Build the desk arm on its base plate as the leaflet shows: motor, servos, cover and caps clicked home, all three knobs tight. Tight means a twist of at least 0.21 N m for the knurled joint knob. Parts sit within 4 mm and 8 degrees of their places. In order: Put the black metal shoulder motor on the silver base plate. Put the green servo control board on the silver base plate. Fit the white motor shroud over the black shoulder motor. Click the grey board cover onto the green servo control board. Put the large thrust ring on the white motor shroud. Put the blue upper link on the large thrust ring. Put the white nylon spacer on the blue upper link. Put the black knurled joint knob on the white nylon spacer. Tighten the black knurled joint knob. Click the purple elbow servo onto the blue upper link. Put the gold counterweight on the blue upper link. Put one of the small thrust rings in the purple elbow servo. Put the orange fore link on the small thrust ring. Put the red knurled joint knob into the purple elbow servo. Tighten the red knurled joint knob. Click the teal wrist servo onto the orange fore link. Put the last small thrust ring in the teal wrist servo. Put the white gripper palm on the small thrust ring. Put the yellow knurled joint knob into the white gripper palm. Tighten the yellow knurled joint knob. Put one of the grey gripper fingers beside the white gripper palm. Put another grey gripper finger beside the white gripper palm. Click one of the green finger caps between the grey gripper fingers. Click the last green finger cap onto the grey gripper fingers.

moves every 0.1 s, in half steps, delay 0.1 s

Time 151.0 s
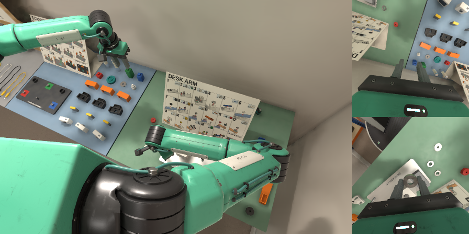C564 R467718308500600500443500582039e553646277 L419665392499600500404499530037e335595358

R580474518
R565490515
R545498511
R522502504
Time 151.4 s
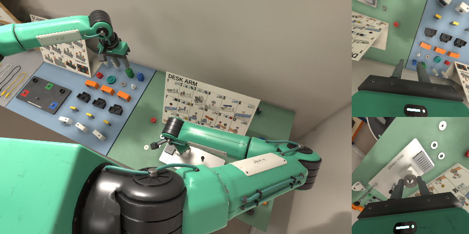C564 R481715311500600500443500582039e561636273 L419665392499600500404499530037e334595358

R506500502
hold
R498498498
hold
hold
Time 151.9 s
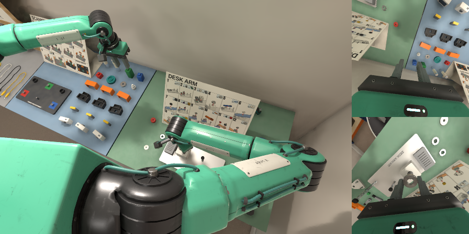C564 R482715312500600500443500582039e562635272 L419665392499600500404499530037e335595358

hold
R498500498
R498502498
R498504496
R498506496
R498508498500500502500
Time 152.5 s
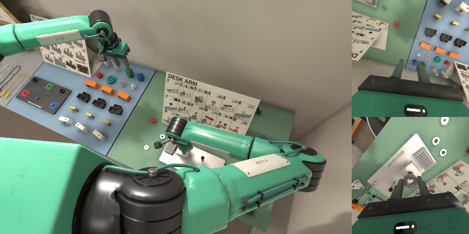C564 R482716311500600500443501582039e562636272 L419665392499600500404499530037e335595358

R498510500
R498510500
R498510498
R498508498
